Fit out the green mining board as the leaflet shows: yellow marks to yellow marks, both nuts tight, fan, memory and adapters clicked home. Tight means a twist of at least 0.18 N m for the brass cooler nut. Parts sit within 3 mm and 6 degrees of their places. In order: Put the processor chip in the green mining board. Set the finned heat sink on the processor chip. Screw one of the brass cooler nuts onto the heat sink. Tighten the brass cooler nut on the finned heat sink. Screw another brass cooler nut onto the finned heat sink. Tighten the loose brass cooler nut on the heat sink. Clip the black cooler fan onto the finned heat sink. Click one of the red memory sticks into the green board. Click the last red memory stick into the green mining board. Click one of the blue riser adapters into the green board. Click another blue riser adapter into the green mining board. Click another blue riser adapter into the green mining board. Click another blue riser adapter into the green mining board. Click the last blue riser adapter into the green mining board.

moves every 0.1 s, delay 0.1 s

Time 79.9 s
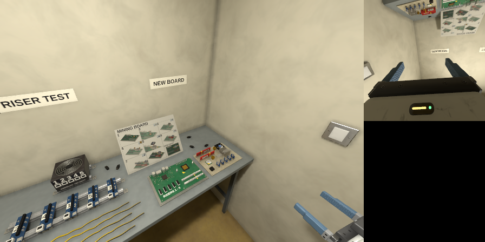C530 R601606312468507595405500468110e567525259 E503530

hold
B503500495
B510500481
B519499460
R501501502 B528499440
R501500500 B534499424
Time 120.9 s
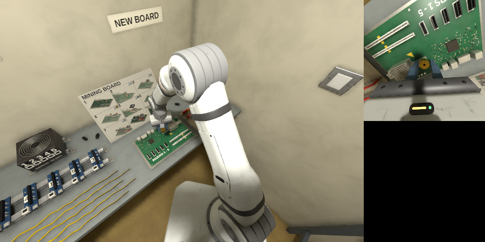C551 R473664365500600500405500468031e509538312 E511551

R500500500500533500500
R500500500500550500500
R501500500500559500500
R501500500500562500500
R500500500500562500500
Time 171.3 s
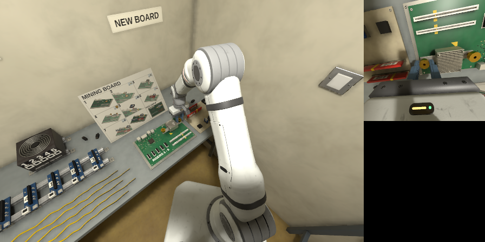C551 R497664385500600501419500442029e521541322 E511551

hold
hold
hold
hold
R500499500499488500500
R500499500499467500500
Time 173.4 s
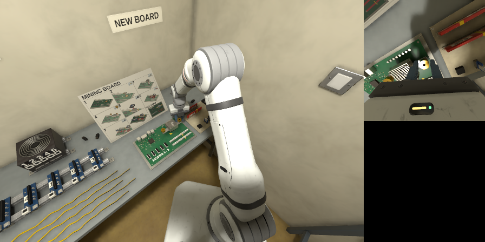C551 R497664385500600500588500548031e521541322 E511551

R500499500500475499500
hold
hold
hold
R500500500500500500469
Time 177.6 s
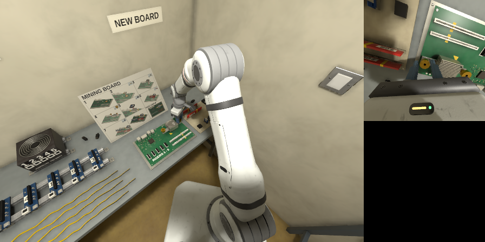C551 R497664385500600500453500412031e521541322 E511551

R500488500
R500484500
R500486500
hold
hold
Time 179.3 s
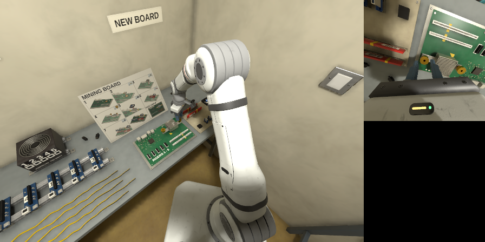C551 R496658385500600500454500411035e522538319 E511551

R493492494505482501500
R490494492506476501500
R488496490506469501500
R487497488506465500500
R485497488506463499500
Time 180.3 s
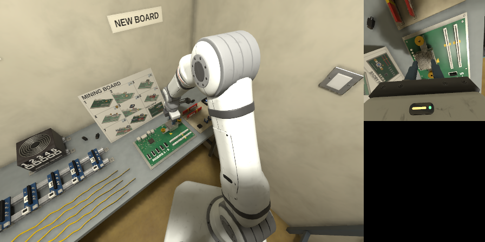C551 R484655374494599513556514418035e518531308 E511551

R485500488500463495500
R485501487498463495500
R486502488497464494500
R486503489496465495500
R488504490496470496500
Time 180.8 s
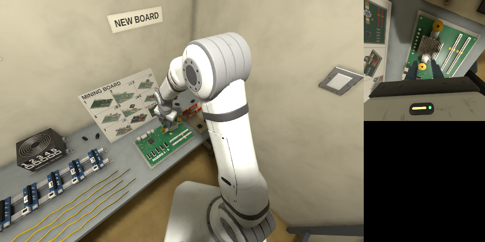C551 R478655369496600508593507463035e515532307 E511551

R491506491496476497500
R493508494497483497500
R496510496497488498500
R497507498498493499500
hold
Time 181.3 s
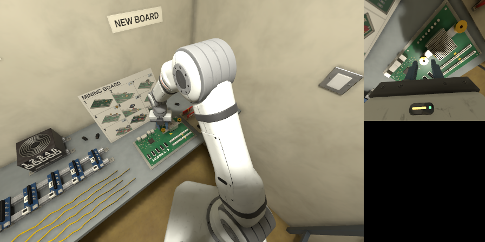C551 R473659365500600500600500503035e510536310 E511551

hold
hold
R501504500
R501508500
R500512500
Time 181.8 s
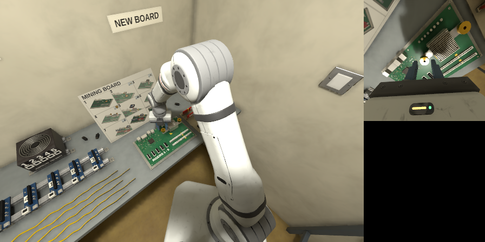C551 R473660365500600500600500504035e510536310 E511551

R500513500
R500508500
R500503500
hold
hold
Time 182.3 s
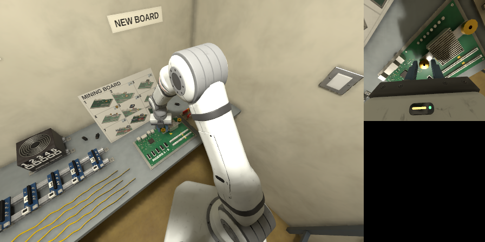C551 R473664365500600500600500504035e509538312 E511551

R500500500499500500465
hold
R500500500500500500500
hold
hold
hold
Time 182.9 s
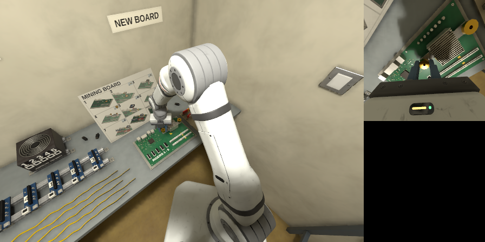C551 R473665365500600500600500504025e509538312 E511551

R500499500500504500500
R500499500500510500500
R500500500500516500500
R500500500500519500500
R500500499500520500500
R500500500500520500500
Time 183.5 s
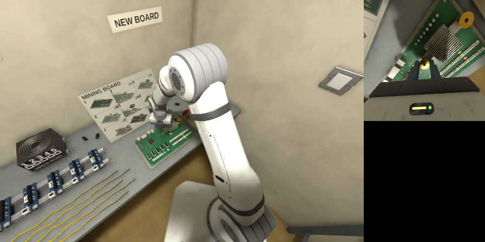C551 R473665365500600500599500484026e508538312 E511551

R500500500500516500500
R501500500500509500500
hold
hold
R500499500500501500510
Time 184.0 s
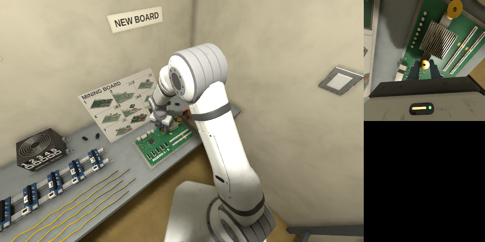C551 R473665365500600500594500467026e509538312 E511551

R500499500500501500505
hold
hold
hold
R500496500
R501491499
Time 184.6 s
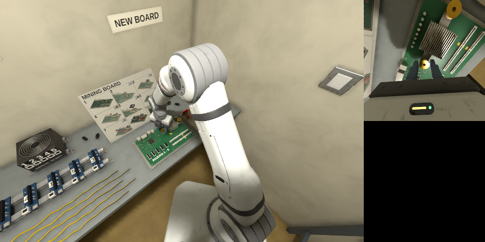C551 R473664365500600500594500466031e509538312 E511551

R500485499
R500484500
R500489501
hold
R500500500
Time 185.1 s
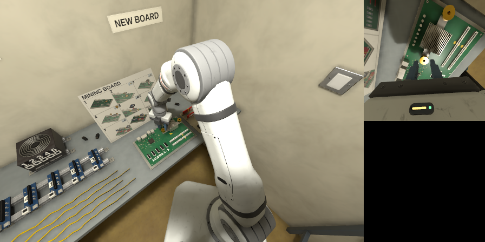C551 R473658365500600500594500466031e510535310 E511551

hold
R500498500500500500539
R503493503501500501500
R508487508503501502500
R520487519508504504500
R532490530512506505500
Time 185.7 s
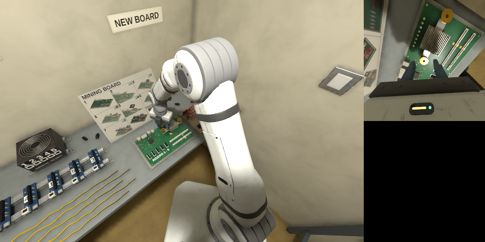C551 R475655367498600503594503465056e514533308 E511551

R541495539513508506500
R545498543513509506500
R546501544511509505500
R546502544510509503500
R546503544508509502500
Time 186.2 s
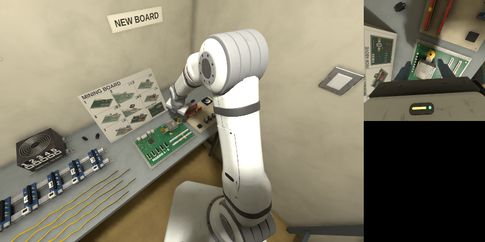C551 R496654387490597524587520454070e526532312 E511551

R545504544506510500500
R545505544504510499500
R545506544503510497500
R546506544501510495500
R546506544499510494500
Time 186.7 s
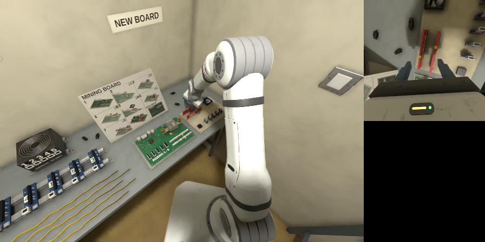C551 R517656408495594533579524443070e533538321 E511551

R545508544497510492500
R545510543496510490500
R543512542495510489500
R539514538495510488500
R528516528496508490500
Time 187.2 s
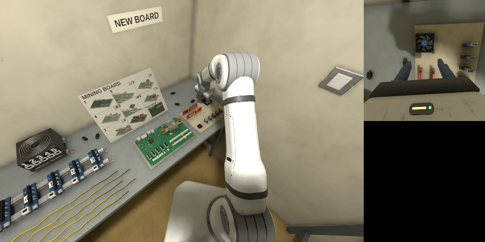C551 R542661432516595526569508428070e539558340 E511551

R517517516497505493500
R507511506
R502504502
hold
hold
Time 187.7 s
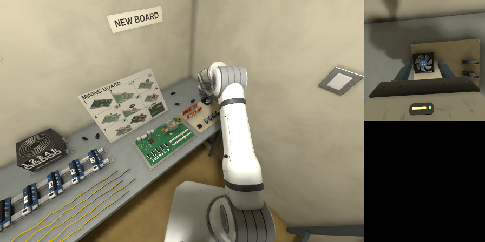C551 R548667438525595521565499424070e539566345 E511551

hold
hold
R499504500
R498508501
R498514501
R499515500
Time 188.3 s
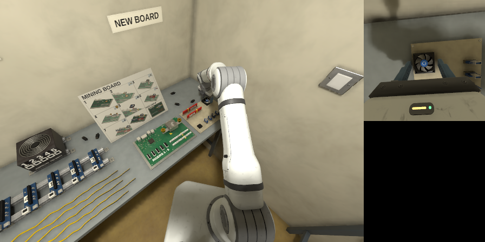C551 R548668438525595521565500424070e539566346 E511551

R500511499
hold
hold
hold
hold
R500500500500501500460
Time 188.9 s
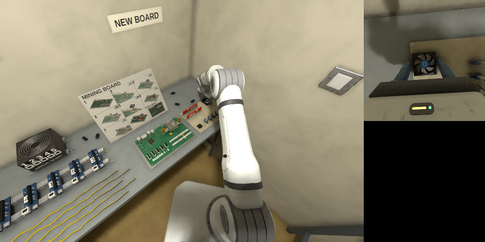C551 R547672438525594521565500424070e539569347 E511551

R500500500500501500460
R500500500500500500460
R500499500500500500460
R500499500500500500490
R500500500500500500490
R500500499500500500490
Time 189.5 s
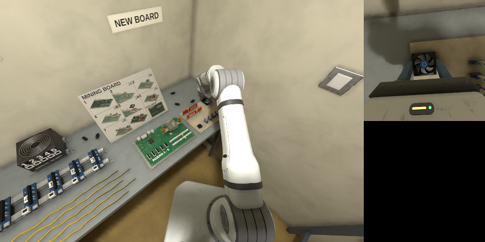C551 R547672438525595521564500423059e539569347 E511551

hold
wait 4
R499490499500499500500
R496480496500497500500
R488472488498491501500
R479472478497485502500
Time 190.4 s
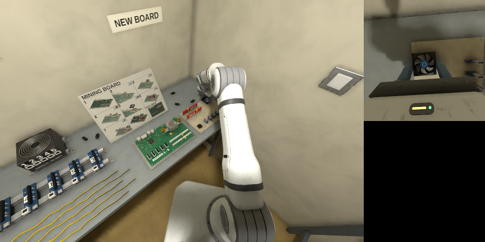C551 R546667437525595521567500425059e539566345 E511551

R470475470496479502500
R464480464496476502500
R462486462496474502500
R461489462496473502500
R461491462497472502500
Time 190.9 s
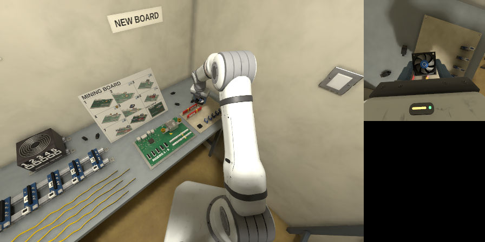C551 R530657421513597523590498457059e535549333 E511551

R461492462498472502500
R461494461499472502500
R461495461500472502500
R461496462501472502500
R462496462502473502500
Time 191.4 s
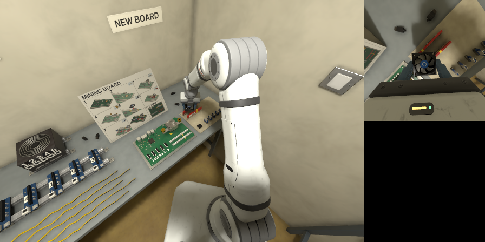C551 R510654401498597524600501505059e530537320 E511551

R461497462502473502500
R461498462503472501500
R462500463504473501500
R465502465504475502500
R473506472504480501500
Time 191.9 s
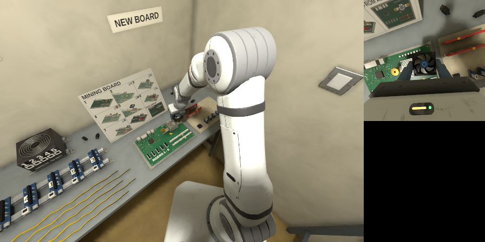C551 R489653380483595525584501554059e524529307 E511551

R482508482503487501500
R491506491501493500500
hold
R499500500
hold
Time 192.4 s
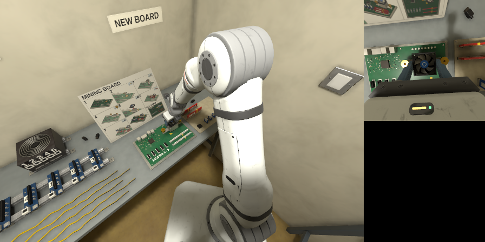C551 R484656375479595525576500565059e522529306 E511551

R500500500
R501502499
R501504499500501500500
R501506500
R500505500
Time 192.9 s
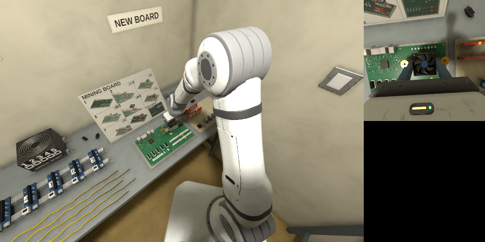C551 R484657375479595525577500564059e522530307 E511551

R500504500
R500504499
R500506500
R500508501
R499512501499500500500
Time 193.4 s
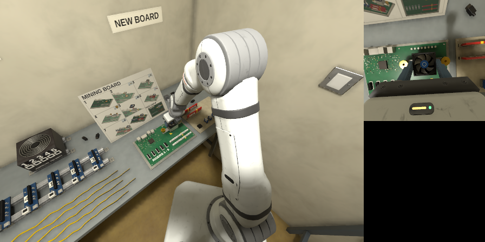C551 R484659375479594525577500564059e521531308 E511551

R499515501499500499500
R499517502
R498517502
hold
R499516502
R499502503500500500500
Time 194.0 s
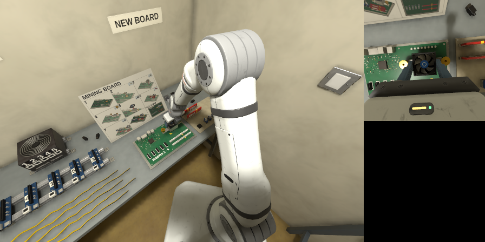C551 R484659376479594525577500564059e521531310 E511551

hold
hold
hold
hold
R499501502
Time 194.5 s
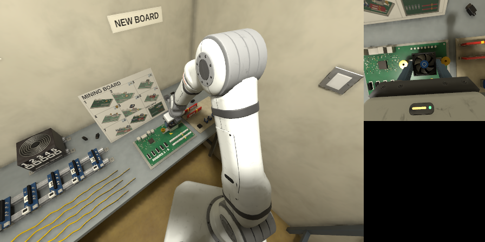C551 R484659375479595525577500564059e521531309 E511551

R499501501
R500500500
hold
R500499500
hold
R501499500
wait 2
